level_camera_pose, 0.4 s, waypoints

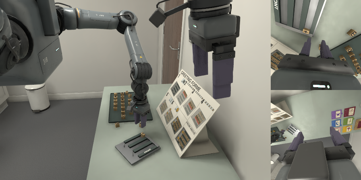R 143 165 365, 15 99 0, 5 -1 -100, 94. L 11 628 861, 0 100 0, -71 0 70, 34. Base. Camera 697, -1 45 89, 100 2 0
R536541341515599500505499400094 L503657465500600500429500570034 B500500500

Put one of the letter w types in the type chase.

L495657492500600500404500528034
